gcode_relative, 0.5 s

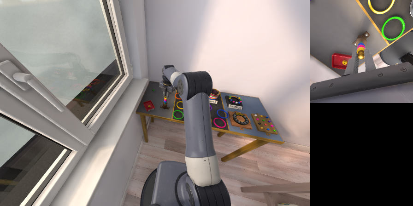R 611 210 149, -1 -1 -100, -43 -90 1, 17. Camera 18 171 733, 64 14 -75, 22 -98 0

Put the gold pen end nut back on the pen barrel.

G91 G1 X0.9 Y-0.7 Z-0.1 A0.3 B-0.4 C-51.2 S12.5
